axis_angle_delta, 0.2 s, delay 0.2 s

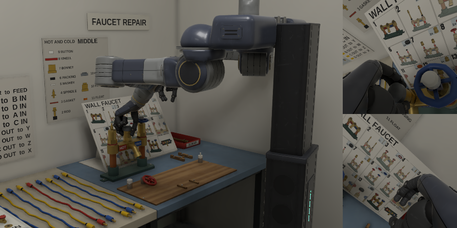R 490 -305 1093, 0 0 -100, 99 -13 0, 28, tips 15 25 124, 23 68 125, 6 68 125, -10 40 66, -21 39 59. L 542 -81 986, -1 0 -100, -99 -17 1, 22, tips 15 -29 124, 23 -65 125, 6 -66 125, -10 -41 57, -21 -41 52. Base. Camera -394 1158 1380, 50 -84 -20, -86 -51 0

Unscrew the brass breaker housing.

right position: 0.0 0.1 -0.1; rotation: 0.65 0.35 0.68 0.1; thumb: 0.0 0.0 0.0; index: 0.0 0.0 0.0; ring: 0.0 0.0 -0.1; little: 0.0 0.0 -0.1
left position: 0.0 0.1 0.0; rotation: 0.02 0.00 1.00 37.9; gripper: 0.6; thumb: 0.2 -2.2 -0.7; index: -0.2 1.1 -0.3; middle: -0.1 0.9 -0.3; ring: -0.1 0.0 -0.1; little: 0.0 -0.1 -0.2
base: 0.0 0.0 0.0
